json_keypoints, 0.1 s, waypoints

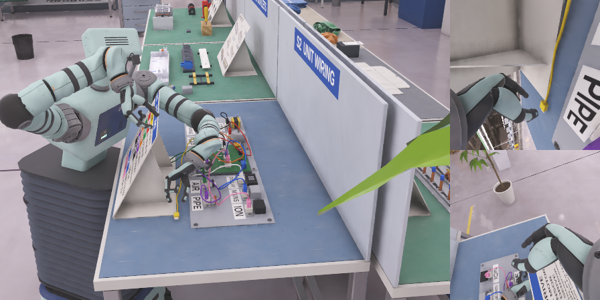R 493 -269 1124, 71 38 -60, 0 -84 -54, 17, tips 13 19 104, 13 60 105, 6 36 62. L 520 -210 847, 31 -62 -72, 90 44 0, 17, tips 12 -19 104, 13 -60 105, 5 -36 62. Base. Camera 1271 -1421 1660, -39 82 -42, 90 43 -2
{"right": {"points": [408.2, -314.8, 1195.7, 493.3, -253.9, 1134.1, 493.4, -285.0, 1114.4], "thumb": [12.8, 18.8, 104.1], "index": [12.8, 60.0, 105.2], "middle": [5.6, 36.4, 61.8]}, "left": {"points": [482.8, -134.9, 933.8, 536.0, -201.5, 847.4, 503.0, -217.8, 847.4], "thumb": [12.4, -18.8, 104.3], "index": [13.0, -60.0, 105.4], "middle": [5.2, -36.4, 62.1]}, "base": [0.0, 0.0, 0.000]}

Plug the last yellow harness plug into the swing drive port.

{"right": {"points": [408.9, -314.8, 1196.3, 493.4, -253.8, 1134.0, 493.5, -285.1, 1114.4], "thumb": [12.9, 18.0, 104.2], "index": [12.9, 59.9, 105.2], "middle": [5.6, 36.6, 61.1]}, "left": {"points": [491.8, -154.1, 899.3, 545.7, -220.4, 813.1, 512.5, -236.9, 813.0], "thumb": [12.5, -18.4, 104.3], "index": [12.9, -60.6, 105.4], "middle": [5.1, -36.5, 62.2]}, "base": [0.1, 0.1, -0.001]}
